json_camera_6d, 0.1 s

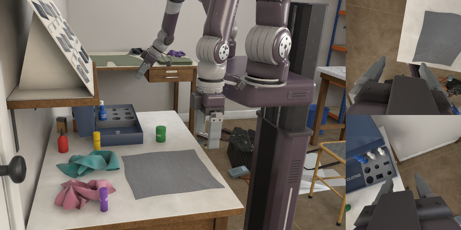R -167 -199 1644, -60 76 24, -6 -35 94, 60. L 87 54 880, -4 94 34, -24 -34 91, 94. Base. Camera 574, 3 -94 -35
{"right": {"position": [-0.167, -0.199, 1.644], "rotation": [-0.800, -0.545, -0.252, -0.059, -0.346, 0.936], "gripper": 0.060}, "left": {"position": [0.087, 0.054, 0.880], "rotation": [-0.970, 0.050, -0.238, -0.241, -0.342, 0.909], "gripper": 0.094}, "base": [0.000, 0.000, 0.000]}

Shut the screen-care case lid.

{"right": {"position": [-0.170, -0.200, 1.645], "rotation": [-0.803, -0.537, -0.259, -0.059, -0.361, 0.931], "gripper": 0.060}, "left": {"position": [0.087, 0.054, 0.880], "rotation": [-0.970, 0.050, -0.238, -0.241, -0.342, 0.908], "gripper": 0.094}, "base": [0.000, 0.000, -0.001]}
